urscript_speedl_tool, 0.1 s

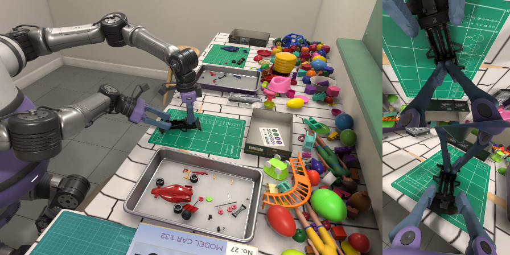R -78 547 799, 88 47 9, 10 0 -99, 45. L 9 539 807, 13 99 1, -13 0 99, 0. Camera 573, 1 58 81, 100 -2 0

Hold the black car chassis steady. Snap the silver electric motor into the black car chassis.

speedl(in_tool([0.000, 0.000, 0.000, 0.00, 0.00, 0.00]), a=5) # right
rq_move(107) # right
speedl(in_tool([-0.022, 0.045, -0.056, -0.05, 0.13, -0.87]), a=5) # left
rq_move(255) # left
